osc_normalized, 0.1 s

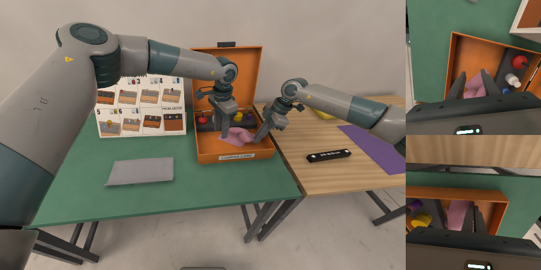R 651 -244 40, -1 29 -96, -100 -1 1, 3. L 642 -77 98, 0 -4 -100, 89 46 -2, 45. Base. Head 0 44. Camera 139 -2 561, 72 0 -69, 0 -100 0

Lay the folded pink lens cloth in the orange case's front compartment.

[-0.003, -0.005, 0.002, 0.072, -0.005, 0.031, 0.91, 0.035, -0.056, -0.008, 0.019, 0.008, 0.102, 0.29, 0.000, 0.000, 0.000, 0.000, 0.000]
